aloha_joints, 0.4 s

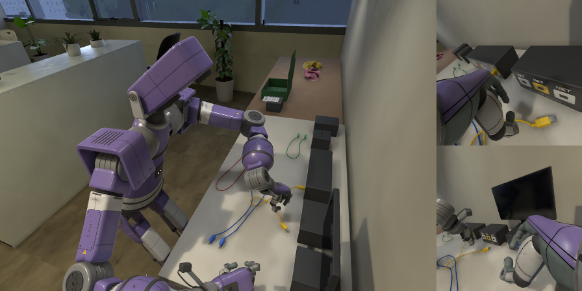R joints 28 51 4 100 111 -63 -7, 460 -242 139, -10 79 -60, 94 28 21, 9, tips 17 30 107, 18 64 108, 6 44 74, -10 40 67. L joints 101 20 -95 96 46 -105 137, 528 73 56, 10 -6 -99, -52 -86 0, 9, tips 18 -30 107, 18 -65 108, 7 -44 74, -10 -40 66. Torso joints 445. Base. Camera 571 -613 817, -32 76 -57, 93 36 -6
[1.755, 0.356, -1.657, 1.684, 0.803, -1.836, 2.387, 0.09, 0.018, -0.030, 0.107, 0.018, -0.065, 0.108, 0.007, -0.044, 0.074, -0.010, -0.040, 0.066, 0.486, 0.891, 0.069, 1.741, 1.931, -1.092, -0.126, 0.09, 0.017, 0.030, 0.107, 0.018, 0.064, 0.108, 0.006, 0.044, 0.074, -0.010, 0.040, 0.067, 0.445, 0.000, 0.000, 0.000]

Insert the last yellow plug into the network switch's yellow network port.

[1.746, 0.188, -1.788, 1.582, 0.683, -1.931, 2.380, 0.10, 0.018, -0.030, 0.107, 0.018, -0.065, 0.108, 0.007, -0.044, 0.074, -0.010, -0.040, 0.066, 0.487, 0.892, 0.070, 1.741, 1.932, -1.092, -0.126, 0.09, 0.017, 0.030, 0.107, 0.017, 0.064, 0.108, 0.006, 0.044, 0.074, -0.010, 0.040, 0.067, 0.445, 0.000, 0.000, 0.000]
